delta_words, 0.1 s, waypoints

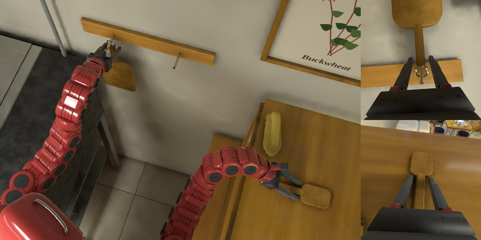R 424 1448 378, 78 58 -24, -29 0 -96, 44. L -221 1371 885, 25 50 83, -96 0 29, 43. Camera 2834, 2 92 40, 100 -2 0

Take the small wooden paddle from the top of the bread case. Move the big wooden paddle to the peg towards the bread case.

R down 1 tipaway 0 close 41 L away 1 tipaway 0 close 40
